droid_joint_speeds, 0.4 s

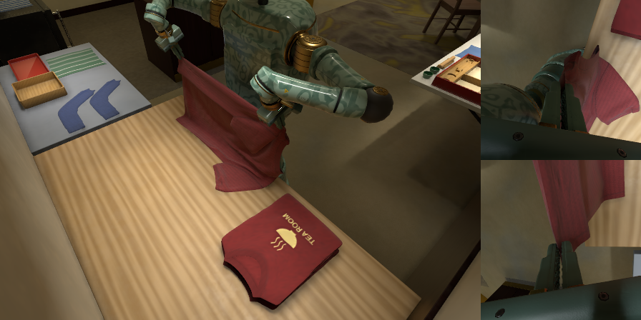R joints 100 82 -90 137 164 -134 18, 229 -329 334, -38 0 -93, 93 0 -38, 5. L joints 95 78 -86 138 164 -132 22, 224 304 332, -40 0 -92, 92 0 -40, 4. Torso joints 419. Base. Camera 810 785 949, -44 -52 -73, -77 64 0

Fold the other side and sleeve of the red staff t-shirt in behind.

[0.00, -0.01, 0.00, -0.01, 0.00, 0.00, 0.00, 0.94, 0.00, 0.00, 0.00, -0.01, 0.00, 0.00, 0.00, 0.95, 0.000, -0.001, 0.000, 0.000]
